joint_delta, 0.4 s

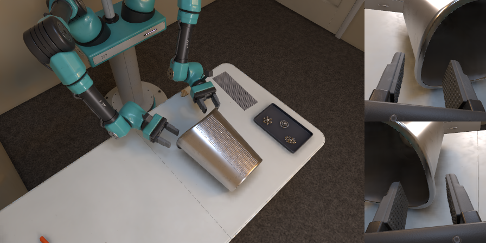R joints 17 56 97 139 55 1, 761 -220 95, 93 34 -12, 34 -94 -4, 50. L joints -18 64 102 5 -65 161, 752 -6 98, 95 -28 -11, -28 -96 4, 50. Camera 1149 -512 963, -41 36 -84, 65 76 1

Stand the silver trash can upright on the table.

R476530434511465518500 L499525425504550494500
